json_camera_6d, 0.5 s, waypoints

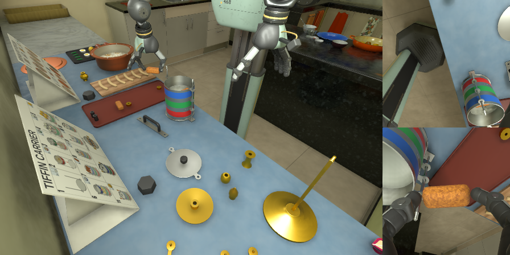R -169 -257 839, 2 59 81, -99 -12 11, 58, tips 0 -39 145, 23 94 136, 0 36 146, -23 94 136. L 211 -164 603, -2 74 67, -94 22 -27, 126, tips 0 86 139, 23 -84 140, 0 -84 140, -23 -84 140. Base. Camera 1456, 2 -75 -67
{"right": {"position": [-0.169, -0.257, 0.839], "rotation": [-0.164, 0.797, -0.582, -0.986, -0.122, 0.111], "gripper": 0.058, "thumb": [0.000, -0.039, 0.145], "index": [0.023, 0.094, 0.136], "middle": [0.000, 0.036, 0.146], "ring": [-0.023, 0.094, 0.136]}, "left": {"position": [0.211, -0.164, 0.603], "rotation": [0.343, 0.635, -0.693, -0.939, 0.217, -0.266], "gripper": 0.126, "thumb": [0.000, 0.086, 0.139], "index": [0.023, -0.084, 0.140], "middle": [0.000, -0.084, 0.140], "ring": [-0.023, -0.084, 0.140]}, "base": [0.000, 0.000, 0.000]}

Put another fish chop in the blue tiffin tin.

{"right": {"position": [-0.115, -0.270, 0.795], "rotation": [0.268, 0.785, -0.558, -0.961, 0.176, -0.214], "gripper": 0.043, "thumb": [0.000, -0.037, 0.145], "index": [0.023, 0.094, 0.135], "middle": [0.000, 0.033, 0.146], "ring": [-0.023, 0.094, 0.136]}, "left": {"position": [0.211, -0.164, 0.603], "rotation": [0.342, 0.635, -0.693, -0.939, 0.216, -0.267], "gripper": 0.126, "thumb": [0.000, 0.086, 0.138], "index": [0.023, -0.085, 0.140], "middle": [0.000, -0.084, 0.140], "ring": [-0.023, -0.084, 0.140]}, "base": [0.000, 0.000, 0.000]}
